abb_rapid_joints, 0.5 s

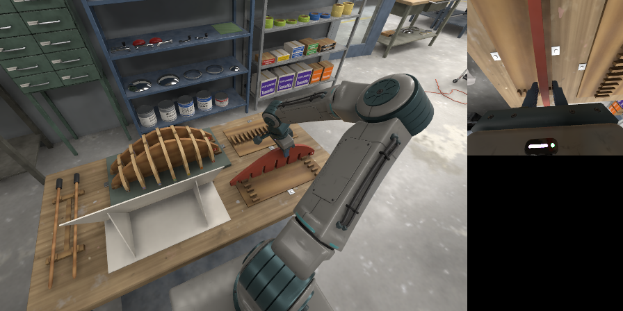R joints 73 51 58 111 -78 59 -64, 470 -319 965, 0 -33 -94, 100 1 0, 28. Torso joints 599. Base. Camera -4 117 1609, 62 -28 -74, -41 -91 0
MoveAbsJ [73.0,50.9,57.7,110.7,-78.0,58.9,-64.2], vmax, fine, tool0;
g_MoveTo 27.8;
Set_torso [598.7];
Set_base [0.0,0.0,0.0];

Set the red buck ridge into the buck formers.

MoveAbsJ [73.0,50.9,57.7,110.6,-78.0,58.9,-64.3], vmax, fine, tool0;
g_MoveTo 0.0;
